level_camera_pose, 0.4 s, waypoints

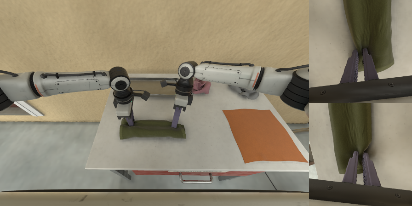R 96 509 274, -11 93 -35, 24 37 90, 12. L -112 510 286, 0 100 -4, -1 -4 -100, 12. Base. Head 0 52. Camera 1331, 0 79 62, 100 0 0
R524627319489593465524537590012 L472627321500600496499496400012 B500500500 E500500

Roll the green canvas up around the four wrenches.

R524628319489593465525537590011 L472628321500600497499497400012 E500501
